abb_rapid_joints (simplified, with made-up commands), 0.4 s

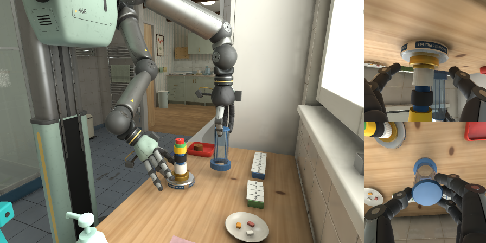R joints 84 -9 -123 41 -63 19 56, 630 5 170, 1 0 -100, 0 100 0, 45, tips 0 -29 144, 23 24 145, 0 34 147, -23 24 145. L joints 34 -9 -106 58 38 -80 -8, 491 -98 48, 71 23 -67, -31 95 0, 83, tips 0 51 145, 23 -103 129, 0 -50 146, -23 -102 129. Torso joints 901. Base. Camera 773 -702 385, -36 90 -25, 93 38 0
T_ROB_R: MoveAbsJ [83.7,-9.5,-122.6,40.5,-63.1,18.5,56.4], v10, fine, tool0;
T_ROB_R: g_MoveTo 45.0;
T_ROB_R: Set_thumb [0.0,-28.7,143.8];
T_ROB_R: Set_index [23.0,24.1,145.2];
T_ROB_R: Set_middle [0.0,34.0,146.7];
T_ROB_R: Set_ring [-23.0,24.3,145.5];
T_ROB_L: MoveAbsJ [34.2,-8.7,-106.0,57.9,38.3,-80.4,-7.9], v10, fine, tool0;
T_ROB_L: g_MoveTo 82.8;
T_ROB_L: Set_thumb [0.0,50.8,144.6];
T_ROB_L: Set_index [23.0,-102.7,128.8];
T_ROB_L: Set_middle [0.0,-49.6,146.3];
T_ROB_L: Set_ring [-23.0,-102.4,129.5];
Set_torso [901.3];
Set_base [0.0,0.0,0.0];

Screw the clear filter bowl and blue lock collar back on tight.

T_ROB_R: MoveAbsJ [93.4,-0.2,-115.0,59.9,-69.3,14.9,62.1], v300, fine, tool0;
T_ROB_R: g_MoveTo 30.4;
T_ROB_R: Set_thumb [0.0,0.3,132.4];
T_ROB_R: Set_index [23.0,11.1,141.5];
T_ROB_R: Set_middle [0.0,7.9,139.9];
T_ROB_R: Set_ring [-23.0,10.1,141.5];
T_ROB_L: MoveAbsJ [33.6,-9.1,-105.8,56.6,38.3,-79.5,-7.8], v20, fine, tool0;
T_ROB_L: g_MoveTo 83.1;
T_ROB_L: Set_thumb [0.0,52.0,144.4];
T_ROB_L: Set_index [23.0,-102.7,128.7];
T_ROB_L: Set_middle [0.0,-49.3,146.3];
T_ROB_L: Set_ring [-23.0,-102.4,129.6];
Set_torso [905.9];
Set_base [0.1,0.1,0.0];
